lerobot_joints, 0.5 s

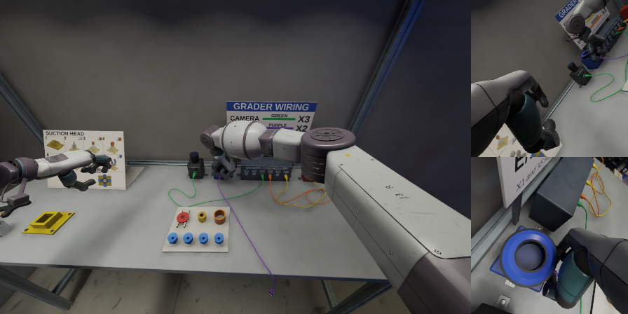R joints 105 4 -102 61 87 -89 150, 808 112 921, 0 41 -91, -6 -91 -41, 0, tips 23 43 132, 27 69 135, 9 56 79. L joints 54 105 -51 119 86 -13 -4, 597 518 1102, 40 3 -92, -83 43 -35, 16, tips 24 -32 134, 26 -84 135, 9 -54 93. Torso joints 506. Base. Camera 186 3 1493, 82 3 -57, 4 -100 0
{"right_j1.pos": 104.7, "right_j2.pos": 4.2, "right_j3.pos": -101.9, "right_j4.pos": 60.6, "right_j5.pos": 86.7, "right_j6.pos": -88.9, "right_j7.pos": 150.2, "right_grip.pos": 0, "right_thumb_x.pos": 23.3, "right_thumb_y.pos": 42.6, "right_thumb_z.pos": 132.3, "right_index_x.pos": 27.2, "right_index_y.pos": 69.5, "right_index_z.pos": 135.1, "right_middle_x.pos": 8.6, "right_middle_y.pos": 56.1, "right_middle_z.pos": 78.6, "left_j1.pos": 54.4, "left_j2.pos": 105.1, "left_j3.pos": -50.7, "left_j4.pos": 119.5, "left_j5.pos": 85.6, "left_j6.pos": -12.8, "left_j7.pos": -4.0, "left_grip.pos": 14, "left_thumb_x.pos": 24.5, "left_thumb_y.pos": -32.2, "left_thumb_z.pos": 133.5, "left_index_x.pos": 25.7, "left_index_y.pos": -83.8, "left_index_z.pos": 135.1, "left_middle_x.pos": 8.5, "left_middle_y.pos": -54.3, "left_middle_z.pos": 92.8, "t1.pos": 506.1, "forward.pos": 0.0, "left.pos": 0.0, "turn_left.pos": 0.0}

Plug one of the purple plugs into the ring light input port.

{"right_j1.pos": 104.7, "right_j2.pos": 4.2, "right_j3.pos": -101.9, "right_j4.pos": 60.7, "right_j5.pos": 86.7, "right_j6.pos": -88.9, "right_j7.pos": 150.3, "right_grip.pos": 0, "right_thumb_x.pos": 24.6, "right_thumb_y.pos": 53.6, "right_thumb_z.pos": 127.4, "right_index_x.pos": 28.8, "right_index_y.pos": 59.1, "right_index_z.pos": 129.8, "right_middle_x.pos": 8.6, "right_middle_y.pos": 56.1, "right_middle_z.pos": 78.6, "left_j1.pos": 54.4, "left_j2.pos": 105.2, "left_j3.pos": -50.7, "left_j4.pos": 119.5, "left_j5.pos": 85.7, "left_j6.pos": -12.8, "left_j7.pos": -4.1, "left_grip.pos": 14, "left_thumb_x.pos": 24.5, "left_thumb_y.pos": -32.2, "left_thumb_z.pos": 133.5, "left_index_x.pos": 25.7, "left_index_y.pos": -83.7, "left_index_z.pos": 135.1, "left_middle_x.pos": 8.5, "left_middle_y.pos": -54.7, "left_middle_z.pos": 93.3, "t1.pos": 506.0, "forward.pos": 0.3, "left.pos": 0.0, "turn_left.pos": 0.0}
